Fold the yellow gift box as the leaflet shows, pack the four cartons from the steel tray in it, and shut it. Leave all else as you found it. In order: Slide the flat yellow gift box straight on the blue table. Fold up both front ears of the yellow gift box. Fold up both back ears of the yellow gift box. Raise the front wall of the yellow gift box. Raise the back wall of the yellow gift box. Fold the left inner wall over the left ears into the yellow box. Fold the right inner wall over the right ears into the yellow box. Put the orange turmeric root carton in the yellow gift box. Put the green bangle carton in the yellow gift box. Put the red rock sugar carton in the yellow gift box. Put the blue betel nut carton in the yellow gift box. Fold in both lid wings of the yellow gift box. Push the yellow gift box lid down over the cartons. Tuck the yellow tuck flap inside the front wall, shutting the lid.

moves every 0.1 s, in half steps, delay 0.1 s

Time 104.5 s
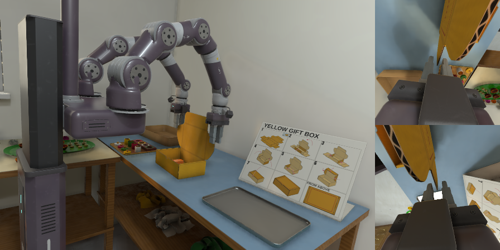C511 R535567514499600498584502554024e501459483 L492567579496600499417496444022e451464550

hold
R498498498500500500496 L500498498500500500496
hold
R500498498500500500496 L498498498500500500496
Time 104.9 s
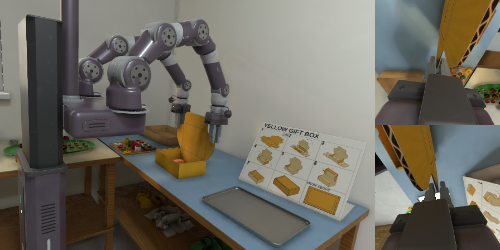C511 R534567514499600498584502554016e501459483 L492567579496600499417496444014e451464549

hold
R498498498502500500497 L498498498500500500497
hold
R498498498500500500497 L498498498500500500497
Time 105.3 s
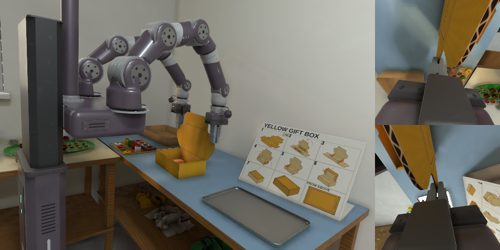C511 R534567514499600499584502554008e501458483 L492567579496600499417496444004e451464549

hold
hold
R498498498500502500500 L498498498500498500500
R493498495500514500497 L493498495500486500500
R489498494500528498500 L488496490500472500506
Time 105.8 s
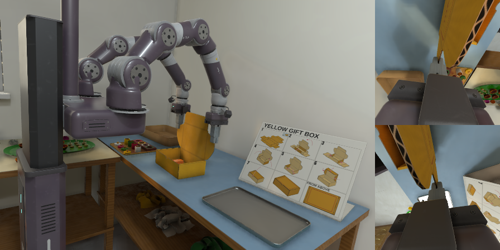C511 R534567514498600498585503552002e501458483 L492567578496600499418496443002e451464549

R484498493502536498500 L485496487502464498500
R482498491502536498506 L485496487502462498500
R482498491502536498500 L487498484500462498500
R480500494502536498500 L487498484500464498500
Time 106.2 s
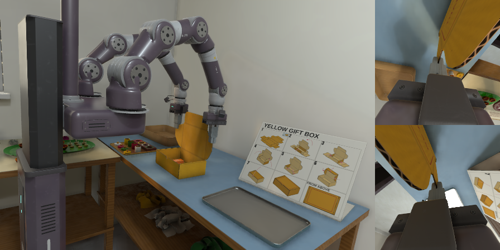C511 R531567513500600499595500530002e499456482 L489567576498600500435499424002e449461548

R480500494502536498500 L486498482502464498500
R478500494504536497500 L486498482501464496500
R478500494504536497500 L486500480503462495500
R479500496504536497500 L488498480503462493500
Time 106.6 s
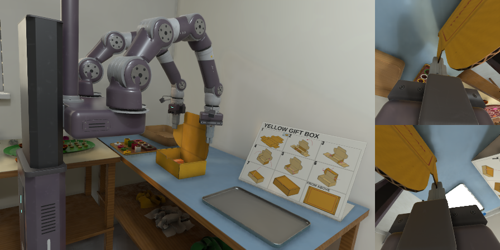C511 R527567512502600501600498503002e496454481 L487567573500600502457502409002e447458545

R479500498506536497500 L488500480501464494500
R477502496506536497500 L490500482502464491500
R477502498507536497500 L490502480502464491500
R477504498507534497500 L490502480502464489500
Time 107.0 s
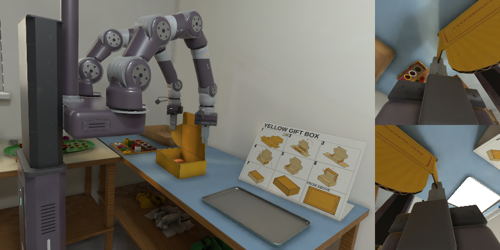C511 R523568512506600504597495477002e493452481 L485568569505600505483506402002e445455543

R477504498510534498500 L490504478502464489500
R475504499512536500500 L492502479502464487500
R476506501513536502500 L491504477499464486500
R478506500515534501500 L493506477499464484500
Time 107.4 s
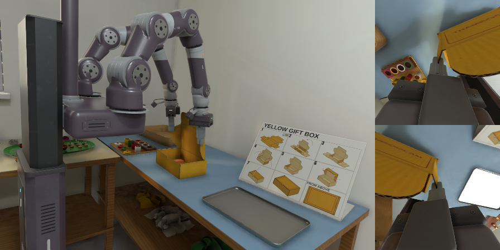C511 R519569512510599509590494456002e491451481 L483569565510599508506507400002e444454541

R478506500516534501500 L496508478499464484500
R476506503517536503500 L494508479499464482500
R476508505517536503500 L494508479498464480500
R476510503517536503506e485508497 L496510478496464478500e499502496
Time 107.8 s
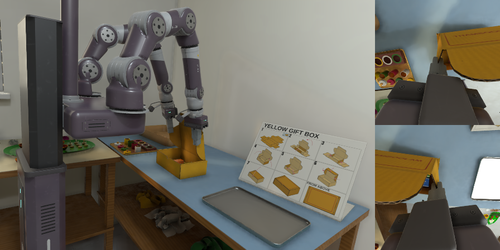C511 R515571513515597518575501434003e488451480 L482570560520597512534505406002e442453537

R474510505517538503500 L494512479497468476500
R471510508519534502506 L492514479501472475506
R472516503522522500500 L488520480507482472500
R475522495525506491500 L483526485510494469500
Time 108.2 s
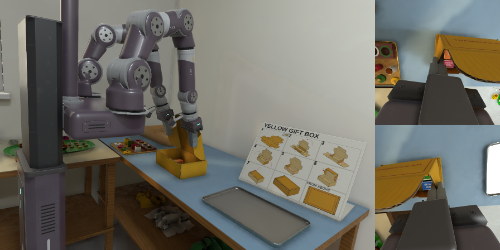C511 R511573514521594527559509420004e485454480 L481573557533592519552499415003e442455535

R477524488526500485500 L479530488513498471500
R482526489523498481500 L482532489515498471500
R486526491519502474500 L482534491519500472500
R488524490516506468500 L483534495521500473500
